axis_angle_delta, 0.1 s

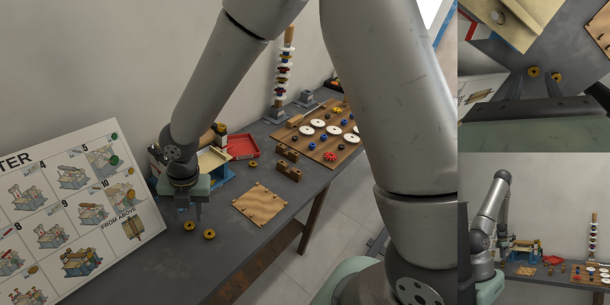R 459 68 56, 0 0 -100, -71 -71 0, 44. Base. Camera 111 284 569, 55 -56 -62, -70 -72 2

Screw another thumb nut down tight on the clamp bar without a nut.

position: 0.0 0.0 -2.4; rotation: -0.42 -0.78 0.47 0.1
base: 0.0 0.0 0.0
